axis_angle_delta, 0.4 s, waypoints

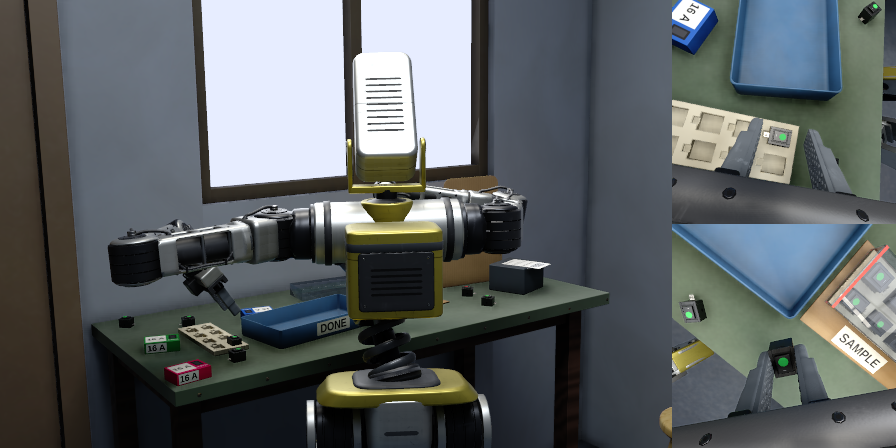R 373 -30 117, 0 -1 -100, 100 1 0, 23. L 218 338 97, 29 -49 -82, -86 -50 0, 44. Base. Camera -1513 145 557, 99 -3 -16, -3 -100 -3

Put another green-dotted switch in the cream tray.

right position: 1.9 6.0 1.1; rotation: 0.00 0.00 1.00 31.1; gripper: 1.5
left position: -0.1 -0.3 0.1; rotation: -0.98 -0.07 0.18 0.2
base: 0.0 0.0 0.0
